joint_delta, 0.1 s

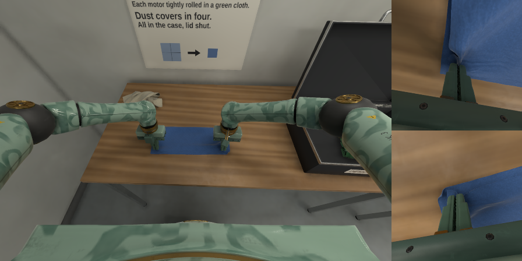R joints 77 21 -111 75 109 -75 80, 452 -128 25, -14 1 -99, 5 100 0, 2. L joints 75 29 -107 76 108 -78 69, 457 186 24, -15 0 -99, -4 -100 0, 2. Torso joints 400. Base. Head 0 54. Camera 119 0 627, 58 0 -81, 0 -100 0

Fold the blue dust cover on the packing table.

R510499507493539470492501 L511491502486539466498501 B500500500
